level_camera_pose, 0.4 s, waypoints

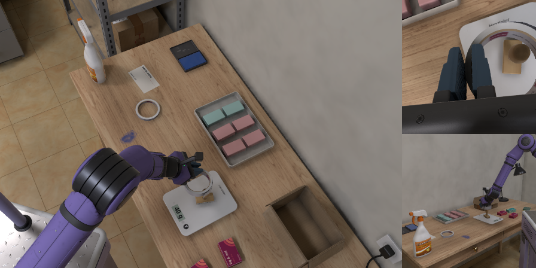R 48 1270 578, 69 68 26, 35 1 -94, 11. Camera 1415, 4 87 49, 100 -5 0
R512817394569568526535501406011

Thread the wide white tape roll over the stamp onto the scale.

R519819390571567523530501405008
